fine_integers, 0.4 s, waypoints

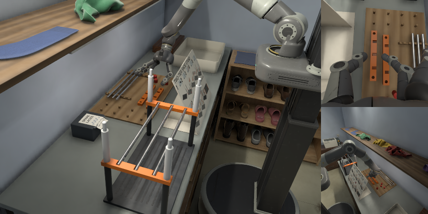R 643 -30 119, 5 57 -82, 100 -4 4, 39, tips 0 -32 176, 30 124 157, 0 30 178, -30 124 157. Base. Camera 262 1267 820, 22 -81 -54, -95 -30 5
64320,-3045,11872,-19203,-18667,-6338,3901,0,-3216,17556,3034,12431,15689,0,3015,17785,-3034,12427,15685,0,0,0

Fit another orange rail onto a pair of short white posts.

64414,-4016,6434,-19126,-18916,-6119,3900,0,-3177,17546,3034,12356,15770,0,3021,17779,-3034,12379,15750,-7,1,2
